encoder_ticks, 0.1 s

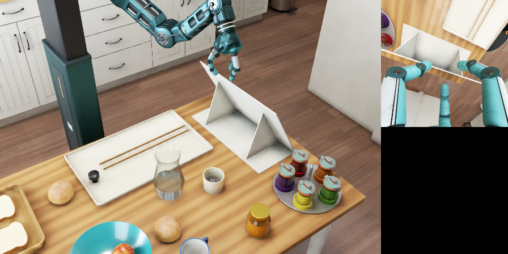R joints 66 52 85 -20 -101 -159, 269 -522 315, 0 1 -100, 13 99 1, 58, tips 0 -37 153, 32 19 152, -32 19 153. Torso joints 678. Base. Camera -603 -1486 1155, 45 61 -65, 81 -59 0
2800,2637,3016,1819,899,242,58,0,-37,153,32,19,152,-32,19,153,678,0,0,2048

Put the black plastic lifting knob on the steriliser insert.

2797,2636,3016,1817,899,243,58,0,-38,153,32,19,153,-32,18,153,678,-49,1,2018
